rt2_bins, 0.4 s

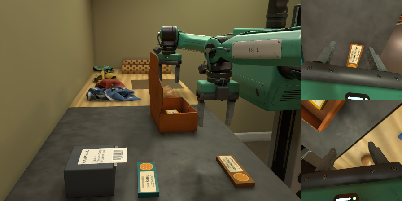R 422 -218 140, 0 1 -100, 79 -61 -1, 76. L 396 267 111, 1 -1 -100, -100 5 -1, 75. Base. Camera 702 932 382, -16 -95 -28, -99 17 0

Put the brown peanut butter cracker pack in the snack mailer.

0 128 128 128 128 128 128 79 116 188 106 128 128 125 82 128 128 128
